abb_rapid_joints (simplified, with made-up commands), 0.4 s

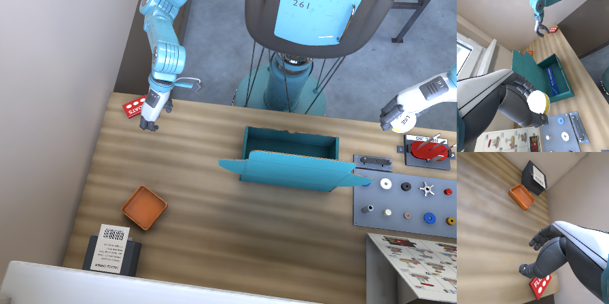R joints 17 42 -6 122 21 -101 47, 440 -382 86, -15 -2 -99, 86 -50 -13, 47, tips 15 16 124, 21 78 125, 4 78 125. L joints 124 62 -99 118 107 -63 -11, 444 201 302, 4 12 -99, -42 90 9, 51, tips 15 -13 125, 21 -78 125, 4 -78 125. Torso joints 269. Base. Camera 819 -119 969, -33 -6 -94, -17 99 0
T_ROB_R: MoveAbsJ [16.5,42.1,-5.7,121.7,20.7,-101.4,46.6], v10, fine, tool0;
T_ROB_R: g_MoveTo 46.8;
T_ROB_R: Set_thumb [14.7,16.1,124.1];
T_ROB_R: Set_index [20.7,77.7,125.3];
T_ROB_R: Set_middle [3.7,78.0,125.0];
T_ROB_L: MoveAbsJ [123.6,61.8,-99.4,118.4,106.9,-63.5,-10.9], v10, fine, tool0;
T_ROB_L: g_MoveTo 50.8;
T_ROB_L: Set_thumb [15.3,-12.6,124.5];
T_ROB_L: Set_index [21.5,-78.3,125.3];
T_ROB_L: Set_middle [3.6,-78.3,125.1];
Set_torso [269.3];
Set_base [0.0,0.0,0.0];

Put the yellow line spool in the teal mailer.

T_ROB_R: MoveAbsJ [-0.8,44.0,11.4,125.6,18.1,-95.7,53.8], v300, fine, tool0;
T_ROB_R: g_MoveTo 95.5;
T_ROB_R: Set_thumb [15.6,-10.4,123.2];
T_ROB_R: Set_index [20.8,101.5,125.5];
T_ROB_R: Set_middle [3.7,104.2,125.1];
T_ROB_L: MoveAbsJ [114.0,52.5,-103.2,119.9,97.9,-49.7,-12.3], v300, fine, tool0;
T_ROB_L: g_MoveTo 36.2;
T_ROB_L: Set_thumb [16.3,-32.4,121.6];
T_ROB_L: Set_index [21.0,-66.2,123.4];
T_ROB_L: Set_middle [3.9,-70.3,123.4];
Set_torso [267.7];
Set_base [0.2,0.1,0.0];
